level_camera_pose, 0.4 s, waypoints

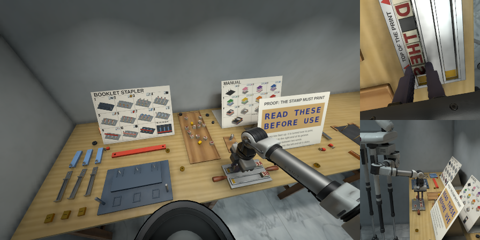R 264 577 281, 1 100 0, 17 0 -98, 19. Base. Camera 1419, 0 69 73, 100 0 0
R566644320501600500517500402019 B500500500

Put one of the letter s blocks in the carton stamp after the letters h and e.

R566646320501600500517500402000
